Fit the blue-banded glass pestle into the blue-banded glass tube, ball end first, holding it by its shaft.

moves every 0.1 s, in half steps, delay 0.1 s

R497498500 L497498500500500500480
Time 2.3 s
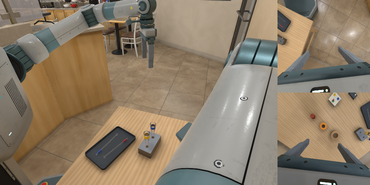C533 R533588290500600500480500598128e475532228 L506584454500600500480500598128e430528490

L492500488500498500500
L484502474500496500467
L468506445500490500500
L454510414500484500480
L441514391500480500500
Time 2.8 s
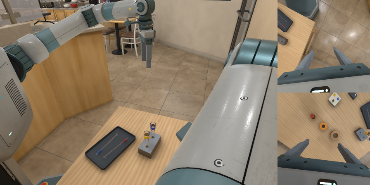C533 R533588290500600500480500598128e475532228 L504584449500600500476500597072e430528490

L436518380500478500480
L432520375500478500500e519486480
L431522374499478501480e527484473
L431524374497476500500e531482466
L431526374499476501500
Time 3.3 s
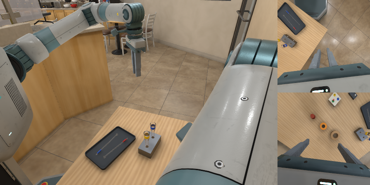C533 R533588290500600500480500598128e475532228 L491588425500600501462499593026e432526487

L432526375499476501500
L431528374499476501500
L431528374497476500500
L431532374497476500500e555484430
L432534375497476500500e559482422
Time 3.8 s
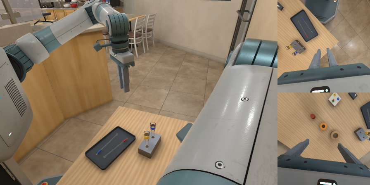C533 R533588289500600500480500598128e475532228 L478594400501600501447499585026e441522478

L433536377499476501500e562484411
L433538377499476501500e564488404
L435542378499476501500e564494395
L434548381497474500500e561498392
L436556385497472500500e560508385
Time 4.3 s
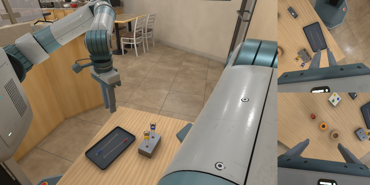C533 R533588289500600500480500598128e475532228 L465602375500600501434499575026e453518459

L438566391497470500500e557516385
L444576400499470501500e555528385
L455574422499474501500e545536407
L470566449497480500500e531536436
L483546475497486500500
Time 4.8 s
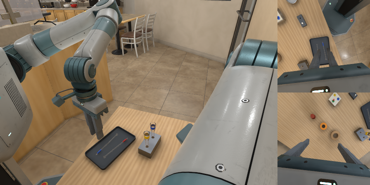C533 R533588289500600500480500598128e475532228 L455616355500600501420499560026e464521436

hold
L496510498
hold
hold
hold
hold
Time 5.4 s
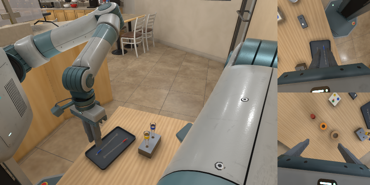C533 R533588289500600500480500598128e475532228 L453621353500600500418500557026e466524432

hold
L497496503
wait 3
L497502503500500500492
L497516503
L497536503
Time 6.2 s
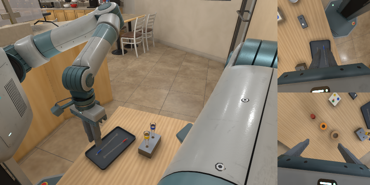C533 R533588289500600500480500598128e475532228 L453620353500600500418500557018e466524432

L499560501
L499574501
L499566501
L497550503
L496528501
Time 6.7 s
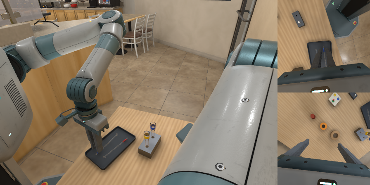C533 R533588289500600500480500598128e475532228 L453631353499600500418499557018e469532430

L496516501
hold
L499502501
hold
L499500501500500497482
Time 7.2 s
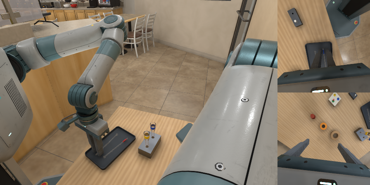C533 R533588289500600500480500598128e475532228 L453635353500600500418500557018e470535430

hold
hold
L499498501500500500500
hold
hold
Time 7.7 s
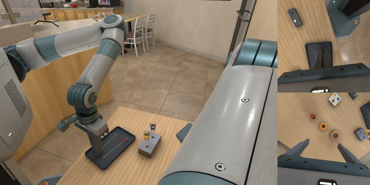C533 R533588289500600500480500598128e475532228 L453635353501600500418500557003e470535429

hold
L499488501
L499476501e496482504
L500452503499500501500e489466515
L503430503494500503500e482456530
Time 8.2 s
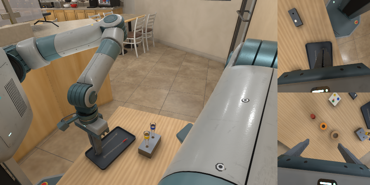C533 R533588289500600500480500598128e475532228 L453634353500600500418500557003e469534430

L510410505484498506500e472462567
L515400505472496514500e463482605
L525396507458494522500e453512638
L532396508446492527500
L539398510441490530500
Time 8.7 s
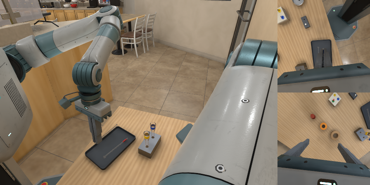C533 R533588289500600500480500598128e475532228 L456618354494599488417502555003e464528444

L546400509436490531500
L553402511436490531500
L560404513436490531500
L567408514434490531500
L573412517434490531500
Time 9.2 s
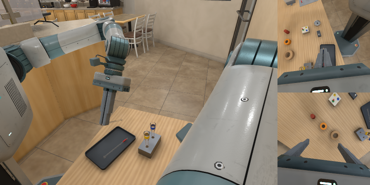C533 R533588289500600500480500598128e475532228 L465598355476583449412505548003e453543470

L580418519434488531500
L587424521436488531500e484604518
L593432521436490531500e494606497
L598440521436490531500e504600483
L602454523438490530500e511602468
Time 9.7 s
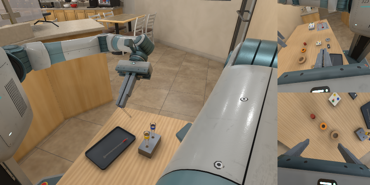C533 R533588290500600500480500598128e475532228 L482581359467547418408505539003e448564478

L604466524442490529500
L600482523449492525500
L587494521458494519500
L564506514471496513500
L543508509
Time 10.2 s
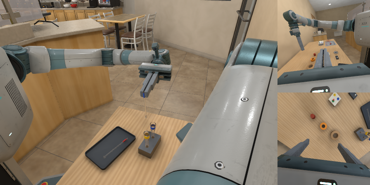C533 R533588290500600500480500598128e475532228 L502575364467507406406501533003e451581470

L522506504493498504500
hold
hold
hold
L500510500
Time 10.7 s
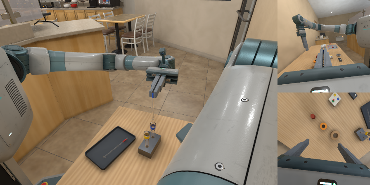C533 R533588289500600500480500598128e475532228 L508576365468499405405500532003e452585466

L501522499
L501534499
L500542500
L499546501
L496548501
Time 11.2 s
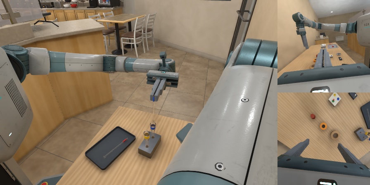C533 R533588289500600500480500598128e475532228 L508581365469499405405500531003e452588465

L496548501
L497546500
L499548501
L499546501e499518487
L497546503e499516490
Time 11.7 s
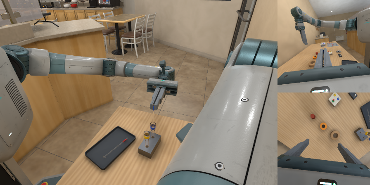C533 R533588289500600500480500598128e475532228 L508590365469499405405500531003e451593463

L499548501
L497548500
L497546500
L497540500
L497534500
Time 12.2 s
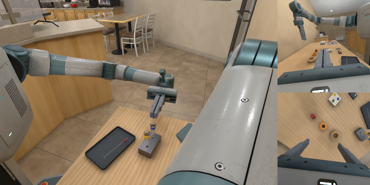C533 R533588289500600500480500598128e475532228 L508600365468499405405500532003e451597462

L497526500
L499518501
L499510501
hold
hold
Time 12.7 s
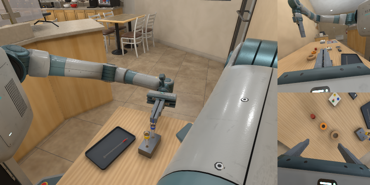C533 R533588289500600500480500598128e475532228 L508606365468499405405500532003e450599460

hold
hold
L499498501500500500522
hold
L501490510
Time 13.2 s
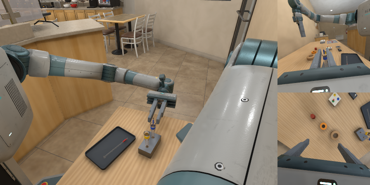C533 R533588289500600500480500598128e475532228 L508606365468499405405499532026e450600460

L505482526
L511464547
L518446565
L522428575
L521418573
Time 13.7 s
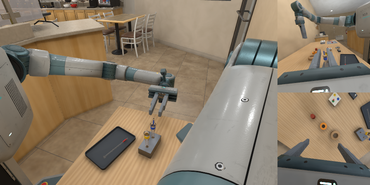C533 R533588289500600500480500598128e475532228 L511600372469499405405499531025e451597462

L517422563
L511436547
L506458527e508468503
L501478513e507482499
hold
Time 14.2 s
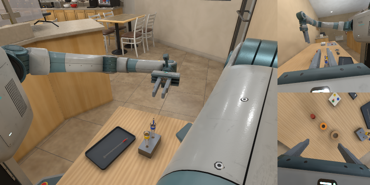C533 R533588290500600500480500598128e475532228 L514588382468499405405499532025e452588465

hold
hold
hold
hold
hold
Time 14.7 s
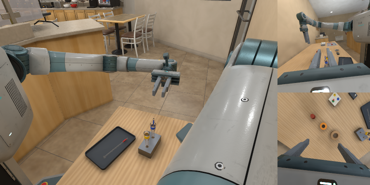C533 R533588289500600500480500598128e475532228 L514587382468499405405499532025e452587466

hold
hold
hold
hold
hold
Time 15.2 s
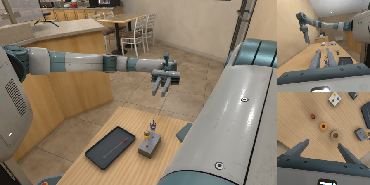C533 R533588289500600500480500598128e475532228 L514588382468499405405499532025e452587466

done
